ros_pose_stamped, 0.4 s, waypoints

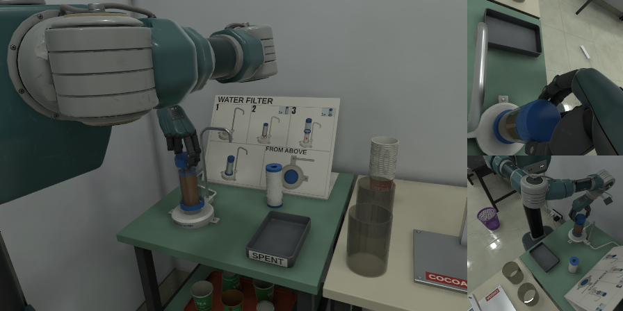R 406 135 180, 3 11 -99, -28 -95 -11, 50, tips 15 12 124, 24 78 125, 6 78 125, -10 43 56, -22 42 51. Camera -128 -504 499, 70 62 -37, 64 -76 -7
pose: {position: {x: 0.4063, y: 0.1349, z: 0.1798}, orientation: {x: -0.988, y: 0.144, z: -0.005, w: 0.054}}
gripper: {position: 0.0504}
thumb: {thumb_x: 0.0154, thumb_y: 0.0125, thumb_z: 0.1241}
index: {index_x: 0.0241, index_y: 0.0779, index_z: 0.1252}
middle: {middle_x: 0.0061, middle_y: 0.0778, middle_z: 0.1254}
ring: {ring_x: -0.0100, ring_y: 0.0433, ring_z: 0.0557}
little: {little_x: -0.0220, little_y: 0.0418, little_z: 0.0506}

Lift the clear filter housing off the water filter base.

pose: {position: {x: 0.4063, y: 0.1356, z: 0.2379}, orientation: {x: -0.944, y: 0.325, z: -0.014, w: 0.059}}
gripper: {position: 0.0356}
thumb: {thumb_x: 0.0180, thumb_y: 0.0474, thumb_z: 0.1153}
index: {index_x: 0.0219, index_y: 0.0593, index_z: 0.1213}
middle: {middle_x: 0.0059, middle_y: 0.0593, middle_z: 0.1192}
ring: {ring_x: -0.0103, ring_y: 0.0426, ring_z: 0.0559}
little: {little_x: -0.0216, little_y: 0.0418, little_z: 0.0505}
